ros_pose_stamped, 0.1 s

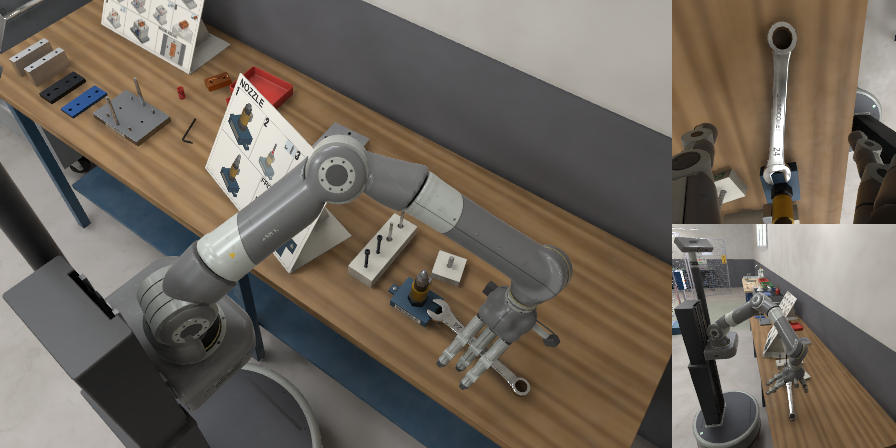R 493 -438 96, -6 9 -99, -100 7 7, 152, tips 0 -92 176, 30 124 158, 0 89 179, -30 123 158. Base. Camera -120 -546 1237, 43 39 -81, 68 -73 1
pose: {position: {x: 0.4932, y: -0.4383, z: 0.0957}, orientation: {x: -0.680, y: 0.731, z: 0.052, w: 0.008}}
gripper: {position: 0.1523}
thumb: {thumb_x: 0.0000, thumb_y: -0.0917, thumb_z: 0.1763}
index: {index_x: 0.0303, index_y: 0.1235, index_z: 0.1577}
middle: {middle_x: 0.0000, middle_y: 0.0891, middle_z: 0.1787}
ring: {ring_x: -0.0303, ring_y: 0.1235, ring_z: 0.1576}
base: {forward: 0.0000, left: 0.0000, turn_left: 0.000}

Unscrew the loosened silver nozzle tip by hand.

pose: {position: {x: 0.4906, y: -0.4317, z: 0.0985}, orientation: {x: -0.674, y: 0.737, z: 0.051, w: 0.004}}
gripper: {position: 0.1359}
thumb: {thumb_x: 0.0000, thumb_y: -0.0806, thumb_z: 0.1754}
index: {index_x: 0.0303, index_y: 0.1247, index_z: 0.1567}
middle: {middle_x: 0.0000, middle_y: 0.0783, middle_z: 0.1776}
ring: {ring_x: -0.0303, ring_y: 0.1247, ring_z: 0.1566}
base: {forward: -0.0001, left: 0.0000, turn_left: 0.000}
